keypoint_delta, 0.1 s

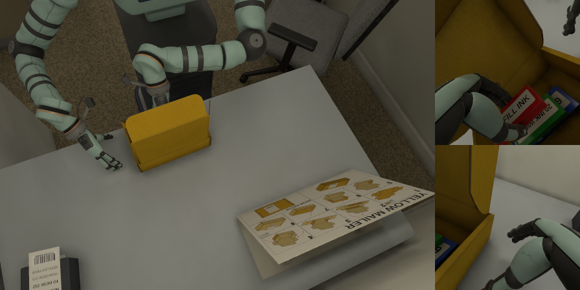R -259 896 335, 46 87 17, 36 0 -93, 81, tips 13 -11 103, 18 89 104, 4 90 106. L -109 859 415, 1 100 1, -37 0 93, 32, tips 13 -15 104, 18 -59 105, 3 -59 105. Base. Camera 1760, 6 93 38, 100 -6 0

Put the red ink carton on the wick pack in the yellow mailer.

R501500500t500500500i500500500m499500500 L503531497503500484492499512t500491499i500505499m500503500 B500500500
